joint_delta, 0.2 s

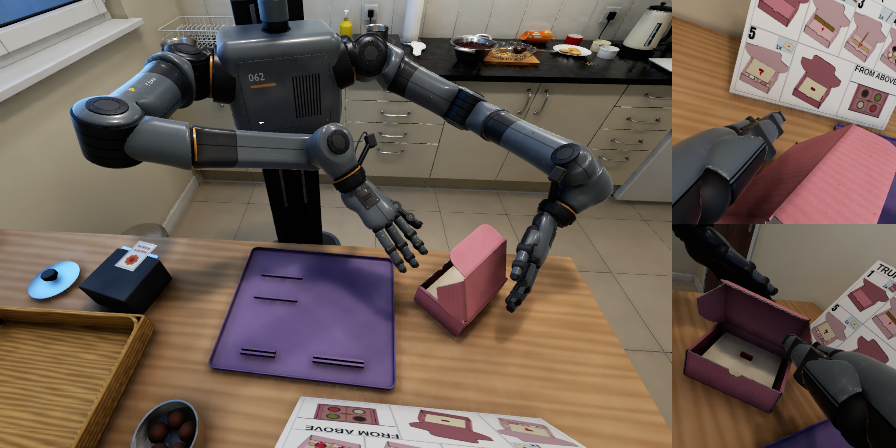R joints 87 42 -90 120 44 -58 99, 491 128 992, -5 23 -97, 94 33 3, 26, tips 58 103 74, 33 143 96, 6 148 108, -22 144 97. L joints 33 60 -16 77 107 -80 22, 599 312 980, -38 -73 -56, -91 20 36, 28, tips 58 -103 74, 33 -143 96, 6 -153 101, -22 -144 97. Torso joints 657. Camera 884 -88 1481, -66 18 -73, 27 96 -1

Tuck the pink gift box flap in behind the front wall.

R432539532475458599558501t500500500i500499501m500505494r500499501 L395545552620490636614500i500500500m500500500r500500500 T498
